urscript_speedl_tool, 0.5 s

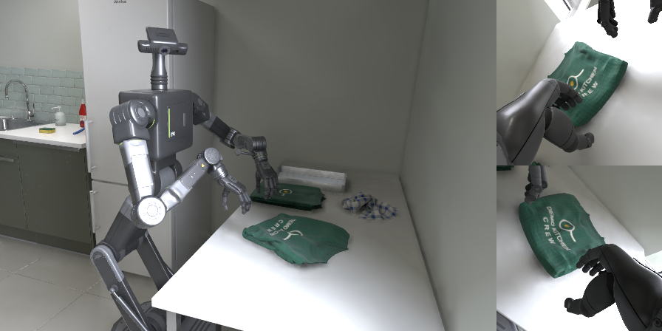R -26 523 1285, 0 100 0, 99 0 -15, 57, tips 15 11 124, 21 83 126, 4 83 126, -13 84 122, -27 85 110. L 85 523 1471, 0 100 0, -45 0 89, 58, tips 15 -10 124, 21 -83 126, 4 -83 125, -13 -84 122, -27 -85 109. Base. Camera 1450, 1 26 96, 100 -4 0

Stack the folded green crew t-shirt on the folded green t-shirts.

speedl(in_tool([-0.051, 0.063, 0.002, -0.03, 0.01, -0.23]), a=5) # right
rq_move(103) # right
set_thumb([0.000, 0.000, 0.000]) # right
set_index([0.000, 0.000, 0.000]) # right
set_middle([0.000, 0.000, 0.000]) # right
set_ring([0.000, 0.000, 0.000]) # right
set_little([0.000, 0.000, 0.000]) # right
speedl(in_tool([0.029, -0.029, 0.002, 0.03, -0.01, -0.37]), a=5) # left
rq_move(100) # left
set_thumb([0.000, 0.000, 0.000]) # left
set_index([0.000, 0.000, 0.000]) # left
set_middle([0.000, 0.000, 0.000]) # left
set_ring([0.000, 0.000, 0.000]) # left
set_little([0.000, 0.000, 0.000]) # left
set_base([0.000, 0.000, 0.000])
